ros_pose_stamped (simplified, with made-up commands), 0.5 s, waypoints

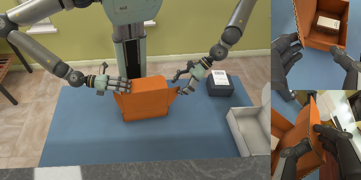R 436 -119 235, 35 93 -14, 51 -6 86, 0, tips 0 -5 144, 23 3 145, 0 11 147, -23 18 148. L 442 127 167, 7 -76 -64, -100 -9 0, 56, tips 0 37 145, 23 -38 147, 0 -36 147, -23 -36 147. Base. Camera 977 -177 858, -63 11 -77, 24 97 -6
right_pose: {position: {x: 0.4361, y: -0.1189, z: 0.2352}, orientation: {x: -0.321, y: -0.684, z: -0.652, w: 0.052}}
right_gripper: {position: 0.0000}
right_thumb: {thumb_x: 0.0000, thumb_y: -0.0054, thumb_z: 0.1436}
right_index: {index_x: 0.0230, index_y: 0.0034, index_z: 0.1449}
right_middle: {middle_x: 0.0000, middle_y: 0.0106, middle_z: 0.1468}
right_ring: {ring_x: -0.0230, ring_y: 0.0182, ring_z: 0.1481}
left_pose: {position: {x: 0.4415, y: 0.1274, z: 0.1674}, orientation: {x: 0.670, y: -0.611, z: 0.312, w: 0.285}}
left_gripper: {position: 0.0555}
left_thumb: {thumb_x: 0.0000, thumb_y: 0.0370, thumb_z: 0.1447}
left_index: {index_x: 0.0230, index_y: -0.0383, index_z: 0.1469}
left_middle: {middle_x: 0.0000, middle_y: -0.0362, middle_z: 0.1465}
left_ring: {ring_x: -0.0230, ring_y: -0.0355, ring_z: 0.1465}
base: {forward: 0.0000, left: 0.0000, turn_left: 0.000}

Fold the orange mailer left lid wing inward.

right_pose: {position: {x: 0.4361, y: -0.1192, z: 0.2254}, orientation: {x: -0.331, y: -0.686, z: -0.644, w: 0.063}}
right_thumb: {thumb_x: 0.0000, thumb_y: 0.0135, thumb_z: 0.1326}
right_index: {index_x: 0.0230, index_y: -0.0046, index_z: 0.1413}
right_middle: {middle_x: 0.0000, middle_y: -0.0025, middle_z: 0.1417}
right_ring: {ring_x: -0.0230, ring_y: -0.0023, ring_z: 0.1411}
left_pose: {position: {x: 0.4080, y: 0.0700, z: 0.1671}, orientation: {x: 0.669, y: -0.611, z: 0.311, w: 0.287}}
left_thumb: {thumb_x: 0.0000, thumb_y: 0.0375, thumb_z: 0.1447}
left_index: {index_x: 0.0230, index_y: -0.0333, index_z: 0.1459}
left_middle: {middle_x: 0.0000, middle_y: -0.0353, middle_z: 0.1465}
left_ring: {ring_x: -0.0230, ring_y: -0.0358, ring_z: 0.1465}
base: {forward: 0.0001, left: 0.0000, turn_left: 0.000}
